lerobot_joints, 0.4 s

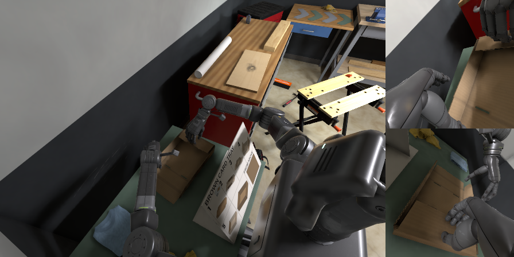R joints 31 58 -26 86 96 -78 -65, 441 -357 882, 1 2 -100, 29 96 2, 22, tips 15 29 124, 21 67 126, 4 65 125, -12 65 121, -28 67 109. L joints 71 -3 -83 56 61 -42 13, 567 -173 889, 7 -10 -99, -64 76 -12, 96, tips 15 12 123, 21 -102 125, 4 -106 125, -12 -107 122, -28 -105 102. Torso joints 326. Base. Camera 167 184 1689, 31 -57 -76, -89 -46 -2
{"right_j1.pos": 31.0, "right_j2.pos": 58.1, "right_j3.pos": -26.1, "right_j4.pos": 85.8, "right_j5.pos": 96.1, "right_j6.pos": -78.0, "right_j7.pos": -65.2, "right_grip.pos": 23, "right_thumb_x.pos": 14.7, "right_thumb_y.pos": 29.2, "right_thumb_z.pos": 124.0, "right_index_x.pos": 21.1, "right_index_y.pos": 67.3, "right_index_z.pos": 126.1, "right_middle_x.pos": 3.9, "right_middle_y.pos": 64.7, "right_middle_z.pos": 125.2, "right_ring_x.pos": -12.3, "right_ring_y.pos": 65.1, "right_ring_z.pos": 121.3, "right_little_x.pos": -27.7, "right_little_y.pos": 67.3, "right_little_z.pos": 109.5, "left_j1.pos": 71.4, "left_j2.pos": -3.3, "left_j3.pos": -82.5, "left_j4.pos": 55.8, "left_j5.pos": 60.6, "left_j6.pos": -42.4, "left_j7.pos": 12.5, "left_grip.pos": 100, "left_thumb_x.pos": 15.2, "left_thumb_y.pos": 11.7, "left_thumb_z.pos": 122.6, "left_index_x.pos": 20.6, "left_index_y.pos": -102.3, "left_index_z.pos": 125.3, "left_middle_x.pos": 3.7, "left_middle_y.pos": -106.5, "left_middle_z.pos": 125.0, "left_ring_x.pos": -12.5, "left_ring_y.pos": -106.5, "left_ring_z.pos": 121.8, "left_little_x.pos": -28.3, "left_little_y.pos": -104.5, "left_little_z.pos": 102.1, "t1.pos": 326.4, "forward.pos": 0.0, "left.pos": 0.0, "turn_left.pos": 0.0}

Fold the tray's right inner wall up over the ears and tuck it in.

{"right_j1.pos": 31.0, "right_j2.pos": 58.0, "right_j3.pos": -26.1, "right_j4.pos": 85.8, "right_j5.pos": 96.1, "right_j6.pos": -77.9, "right_j7.pos": -65.2, "right_grip.pos": 23, "right_thumb_x.pos": 14.8, "right_thumb_y.pos": 28.9, "right_thumb_z.pos": 124.0, "right_index_x.pos": 21.4, "right_index_y.pos": 65.9, "right_index_z.pos": 124.9, "right_middle_x.pos": 3.9, "right_middle_y.pos": 64.3, "right_middle_z.pos": 125.1, "right_ring_x.pos": -12.3, "right_ring_y.pos": 64.8, "right_ring_z.pos": 121.3, "right_little_x.pos": -27.6, "right_little_y.pos": 67.7, "right_little_z.pos": 109.4, "left_j1.pos": 71.4, "left_j2.pos": -3.3, "left_j3.pos": -82.5, "left_j4.pos": 55.8, "left_j5.pos": 60.6, "left_j6.pos": -42.4, "left_j7.pos": 12.5, "left_grip.pos": 100, "left_thumb_x.pos": 15.3, "left_thumb_y.pos": 11.9, "left_thumb_z.pos": 122.6, "left_index_x.pos": 20.7, "left_index_y.pos": -104.9, "left_index_z.pos": 124.6, "left_middle_x.pos": 3.8, "left_middle_y.pos": -106.7, "left_middle_z.pos": 125.1, "left_ring_x.pos": -12.4, "left_ring_y.pos": -106.3, "left_ring_z.pos": 121.8, "left_little_x.pos": -27.8, "left_little_y.pos": -105.0, "left_little_z.pos": 101.7, "t1.pos": 326.4, "forward.pos": 0.0, "left.pos": 0.0, "turn_left.pos": 0.0}
